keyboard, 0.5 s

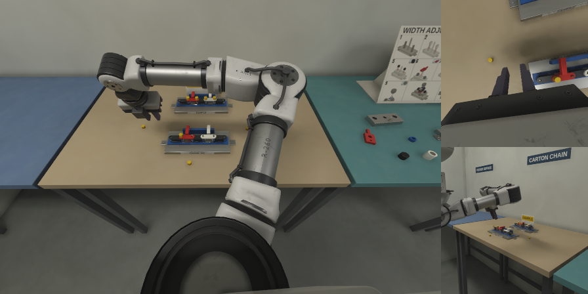R -237 411 464, 0 92 38, 100 0 2, 24. Camera 506, 0 78 62, 100 0 0

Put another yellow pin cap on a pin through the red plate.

> a71 f28 w35
